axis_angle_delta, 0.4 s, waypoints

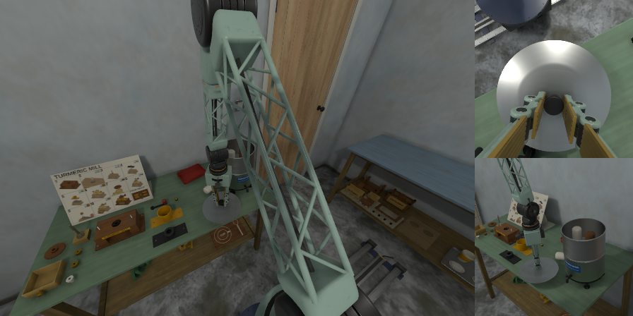R 622 -27 850, 0 0 -100, 58 82 0, 32. Camera 57 169 1588, 71 -38 -59, -47 -88 0

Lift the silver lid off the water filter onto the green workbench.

position: 0.0 0.0 -3.8; rotation: -0.22 -0.97 0.02 0.3; gripper: 2.2
